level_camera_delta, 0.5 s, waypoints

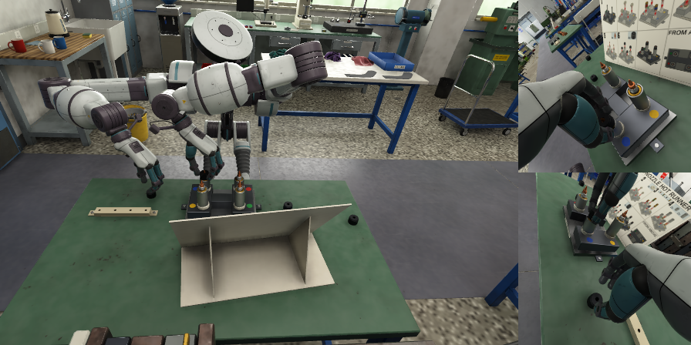R -349 652 813, 0 100 0, 81 0 -59, 39, tips 21 29 153, 34 88 155, 9 88 154. L -152 594 809, 0 100 0, -98 0 21, 27, tips 21 -34 153, 34 -81 155, 9 -81 155. Base. Camera 717, 4 58 81, 100 -6 0

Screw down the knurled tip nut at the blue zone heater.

R500500500500500500501t500500500i500500500m500500500 L501501501500581500481t501487496i499506498m499506497 B500500500
